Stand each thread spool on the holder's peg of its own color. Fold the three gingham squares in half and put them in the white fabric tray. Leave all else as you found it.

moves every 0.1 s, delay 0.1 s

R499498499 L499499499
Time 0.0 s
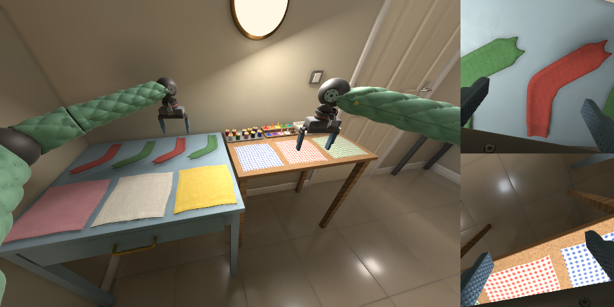C535 R584590380500600500400500496110e678552298 L430598430500600500400500496110e352559331

L499498494
L498497486
L496496475
L495495465
L495494460
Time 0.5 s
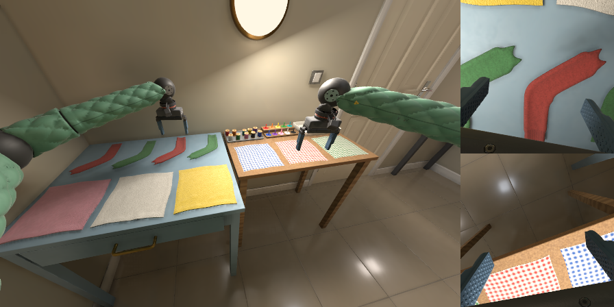C535 R584590380500600500400500496110e678552297 L429597424500600500400500496110e348559329

L495494459e481500482
L495495459
L496495459
L496495461
L496495465
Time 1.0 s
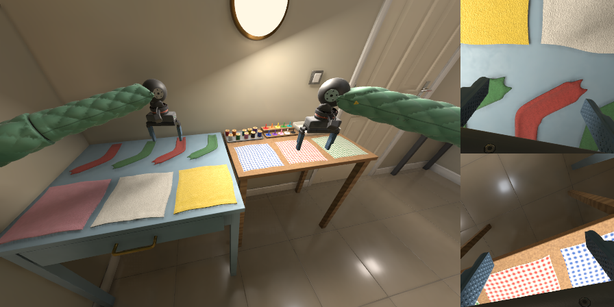C535 R584590380500600500400500496110e679552298 L427594401500600500400500496110e336559316

L496496472
L497497479
L498498487
L499498494
hold
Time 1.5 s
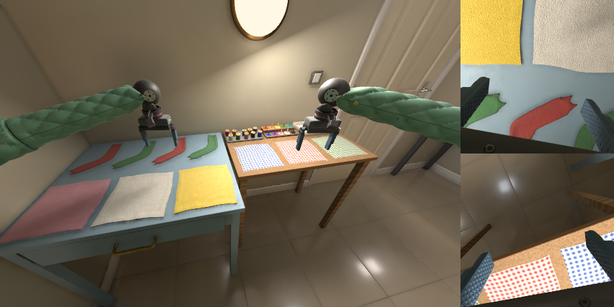C535 R584590380500600500400500496110e679552298 L426594393500600500400500496110e332559311

hold
L500499499
hold
hold
L499498498
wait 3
L500498499 B500498501
B501492502
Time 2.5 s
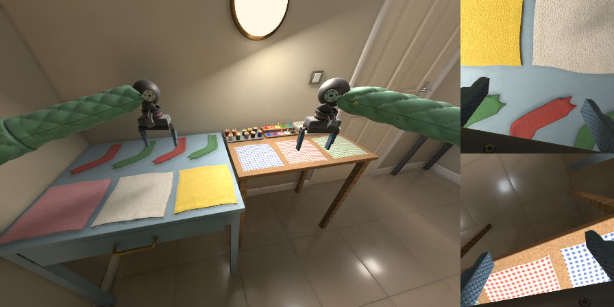C535 R584590380500600500400500496110e679552298 L426593392500600500400500496110e332559311

B503483504
B505474506
B506466509
B507459510
B509451512
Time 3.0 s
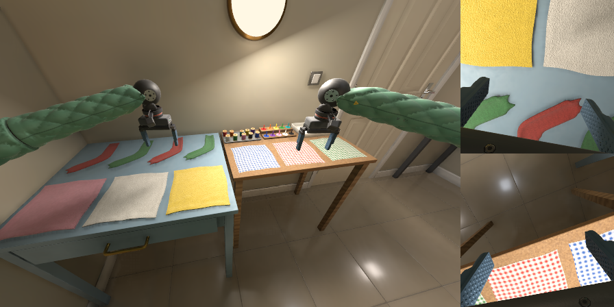C535 R584590380500600500400500496110e679552298 L426593393500600500400500496110e333559311

B510446513
B511441514
B512437515
B512435516
B512434516
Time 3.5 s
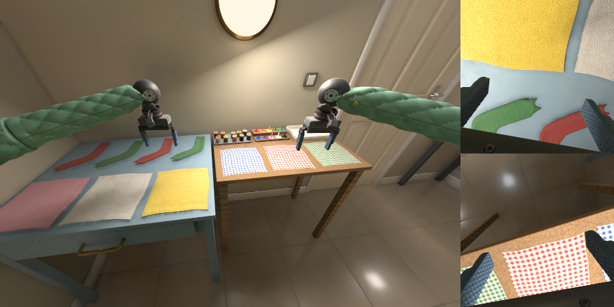C535 R584590380500600500400500496110e676552297 L426593393500600500400500496110e329559311

B512434516
B512436515
B511440514
B510442514
B509448513
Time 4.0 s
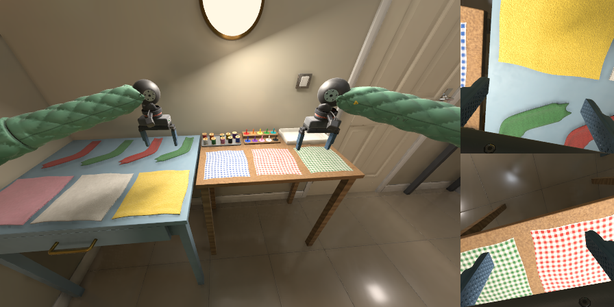C535 R584590380500600500400500496110e676552297 L426593392500600500400500496110e329559311

B508454511
B507462509
B506469508
B504478506
B502487503
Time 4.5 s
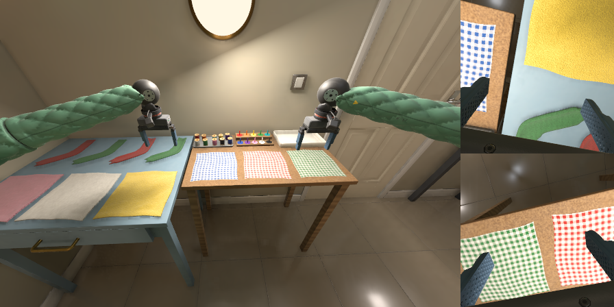C535 R583590380500600500400500496110e677552298 L425593392500600500400500496110e330559310

L498499498 B502494501
B504496500
B508494500
B513489500
B518484500
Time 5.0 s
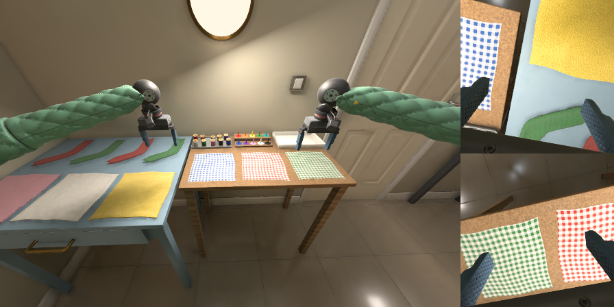C535 R584590381500600500400500496110e679552298 L426593393500600500400500496110e332559311

B522479501
B526476501
B530473500
B533471500
B536468501
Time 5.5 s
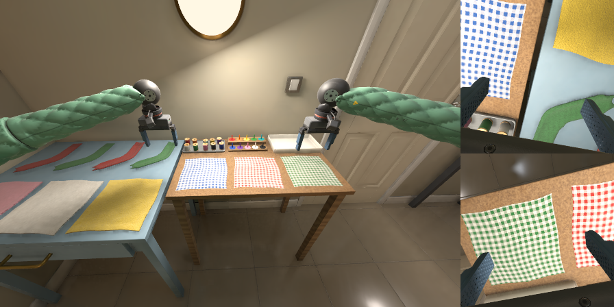C535 R584590380500600500400500496110e677552297 L426593393500600500400500496110e330559309

B537467501
B537466500
R500498498 B538465500
B536467500
B536467500
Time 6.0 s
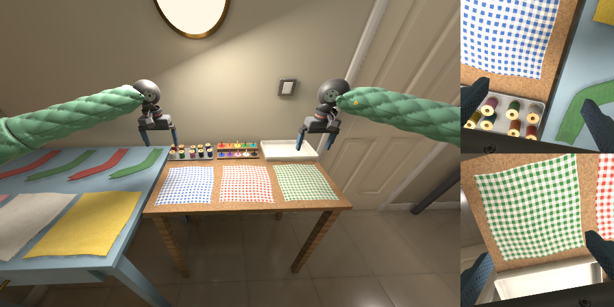C535 R584590380500600500400500496110e677552296 L426593392500600500400500496110e330559309

B534470500
B530473501
B528475501
B523479500
B519483500
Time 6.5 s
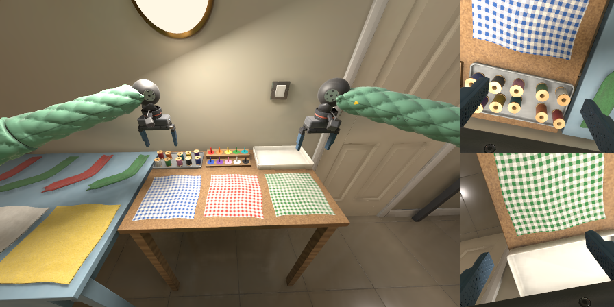C535 R584590380500600500400500496110e677552296 L426593392500600500400500496110e330559309

B514487500
B509491500
hold
hold
hold
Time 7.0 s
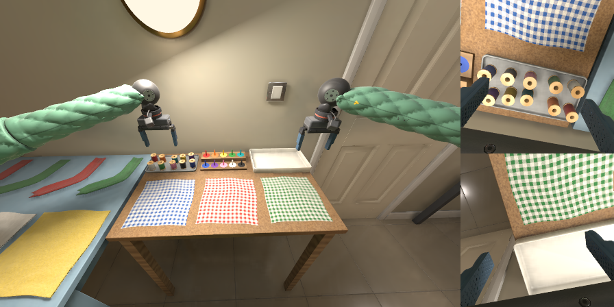C535 R583590380500600500400500496110e678552297 L425593392500600500400500496110e331559310

L501501500500503500500
L505503502500507500493
L507504504500512500500
L508504504500515500489
L508505503500516500500
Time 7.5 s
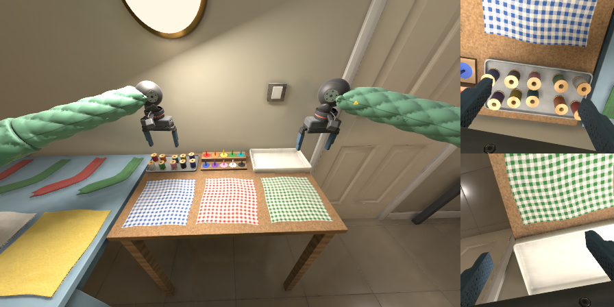C535 R584590380500600500400500496110e678552298 L428595393500600500400500508098e333560312

L508505503500516500496
L509505504500516500500
L509506504500516500495
L509506504501516500500
L508505504501516500495e509503510
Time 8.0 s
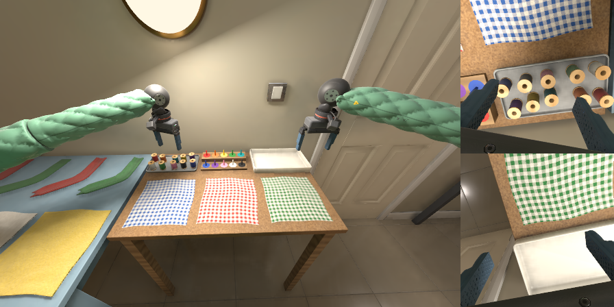C535 R584590380500600500400500496110e679552298 L432598396499600499407500536089e336562316

L509505503500516499500e509503510
L509506503500516499496e508503509
L508507503500516500500
L508505504500516500495
L509505504500517500500
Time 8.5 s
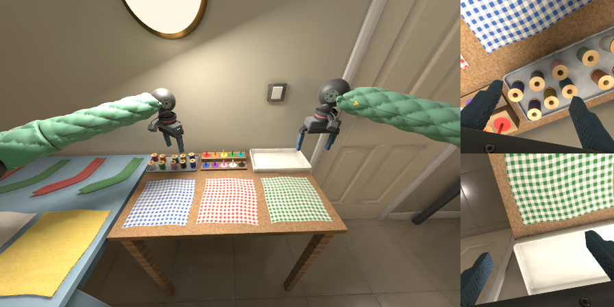C535 R584591380500600500400500496110e679552298 L437602398500600500421500561075e339563319

L508505504500516500495
L508505504501516500500
L508505503501516500496
L509505503500516500500
L509506504500516500495
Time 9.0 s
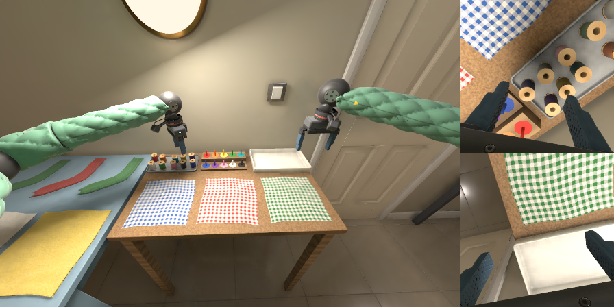C535 R584591380500600500400500496110e678552298 L442605400500600500442500582066e342565323

L508506504500516499500
L508505504500516499495
L508505503500516500500e511502510
L509505503501516500495e512501511
L508505504501516500500
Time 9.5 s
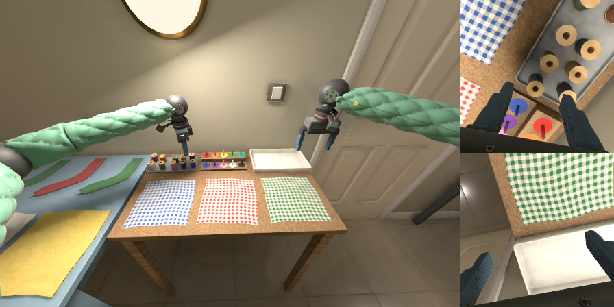C535 R584591380500600500400500496110e678552298 L447609403500600500468500595051e346567326

L508506504500516500497
L507504503500515500500
L506504502500513500500
L505503502501509500500
L503502501501506499500
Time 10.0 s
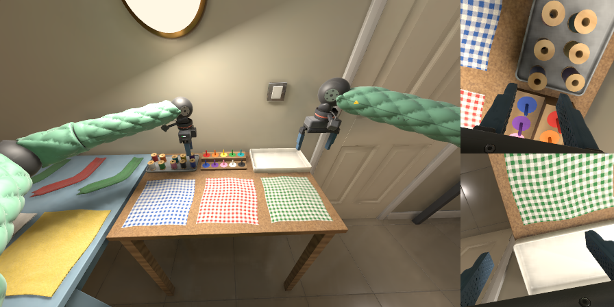C535 R584590380500600500400500496110e678552298 L451612405500600500494500600048e350567330

L501500500500504499500
hold
hold
hold
L499505498500499500497
L499512498
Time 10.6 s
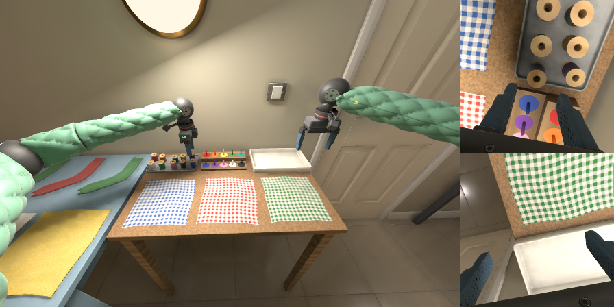C535 R584590380500600500400500496110e678552298 L452612405500600500498500600048e350567330

L499520498500500501500
L499522498
L499522498e504511502
L499520499501500500497e504510502
L499515499e503506502
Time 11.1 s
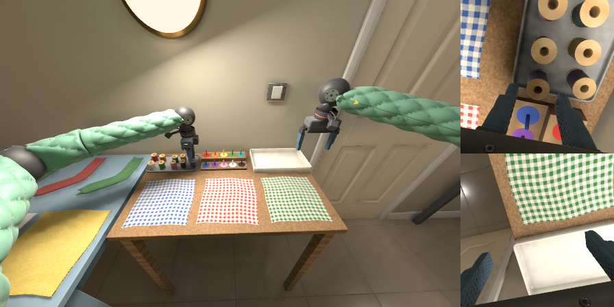C535 R584590380500600500400500496110e678552298 L451622405499600500498500600045e350572329

L499512499e505508503
L499506500e503506502
L500504499
hold
R499498499
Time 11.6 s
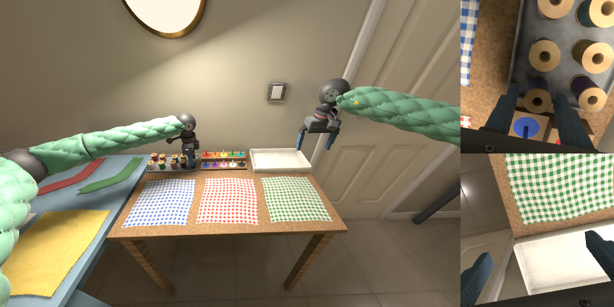C535 R584590380500600500400500496110e678552298 L451628405499600501497499600042e350573329

L499499499500500500493
hold
L499499499500500500493
hold
L499499499500500500493
